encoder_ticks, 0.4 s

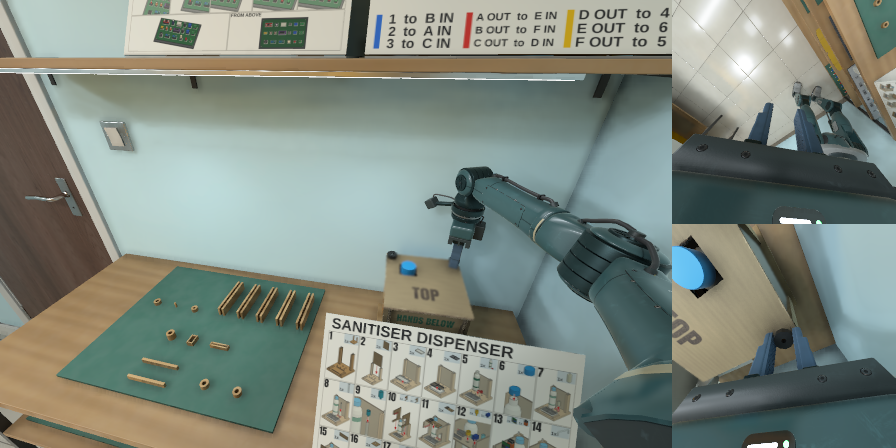R joints 71 54 -63 46 75 -91 130, 527 -548 231, -1 0 -100, 63 -78 -1, 25. L joints 144 82 -117 125 111 -108 44, 308 350 430, 0 0 -100, 0 -100 0, 31. Torso joints 500. Base. Head -24 30. Camera 112 -37 673, 79 -35 -50, -41 -91 0
2860,2667,1327,2567,2897,1014,3524,25,3690,2984,715,3468,3313,819,2552,31,500,0,0,2048,1775,2390

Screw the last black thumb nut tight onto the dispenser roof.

2847,2669,1353,2581,2885,1012,3779,0,3691,2985,715,3468,3313,818,2551,31,501,0,0,2048,1776,2391
